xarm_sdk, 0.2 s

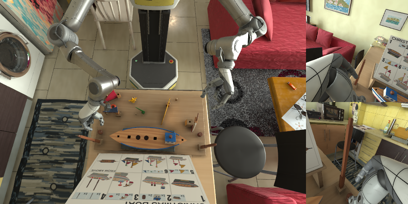R 793 -270 999, 34 14 -93, 45 -89 3, 23, tips 14 23 134, 17 78 136, 7 47 80, -11 43 72. L 695 247 1126, 49 -59 -64, -78 -63 -1, 30, tips 13 -19 133, 16 -83 136, 6 -47 80, -11 -43 71. Base. Camera 931 9 1767, -33 0 -94, -2 100 0
right.set_servo_cartesian([793.2, -269.9, 999.3, 178.4, -21.5, 27.2])
right.set_gripper_position(192)
right.move_thumb(14.1, 23.2, 133.9)
right.move_index(16.7, 78.3, 135.8)
right.move_middle(6.5, 47.3, 80.1)
right.move_ring(-10.7, 43.4, 71.5)
left.set_servo_cartesian([695.3, 246.9, 1125.8, -179.4, -50.0, -51.4])
left.set_gripper_position(243)
left.move_thumb(13.4, -19.0, 133.4)
left.move_index(16.2, -82.8, 135.6)
left.move_middle(6.2, -46.9, 80.2)
left.move_ring(-10.9, -43.4, 71.5)
base.move(0.0, 0.0, 0.0)

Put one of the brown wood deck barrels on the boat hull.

right.set_servo_cartesian([799.1, -280.1, 965.2, 178.3, -21.7, 27.5])
right.move_thumb(13.7, 23.1, 134.0)
right.move_index(16.6, 78.5, 135.8)
right.move_middle(6.4, 47.4, 79.6)
right.move_ring(-10.7, 42.8, 71.5)
left.set_servo_cartesian([693.0, 249.8, 1125.3, -180.1, -50.2, -50.0])
left.set_gripper_position(240)
left.move_thumb(13.3, -18.9, 133.5)
left.move_index(16.0, -82.4, 135.6)
left.move_middle(6.2, -46.9, 80.3)
left.move_ring(-11.0, -43.0, 71.1)
base.move(-0.1, 0.0, 0.0)
